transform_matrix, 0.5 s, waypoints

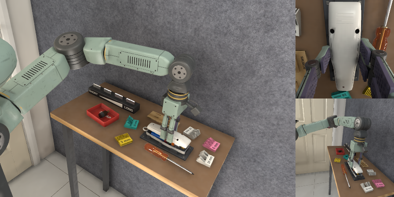R 512 -471 862, 0 -1 -100, -93 37 0, 45. Camera -137 -468 1406, 83 12 -55, 20 -98 9
matrix: -0.371 -0.929 0.000 0.512 -0.929 0.371 -0.005 -0.471 0.005 -0.002 -1.000 0.862; gripper: 0.045

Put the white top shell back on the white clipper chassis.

matrix: -0.378 -0.926 -0.002 0.513 -0.926 0.378 -0.002 -0.471 0.002 0.001 -1.000 0.844; gripper: 0.041
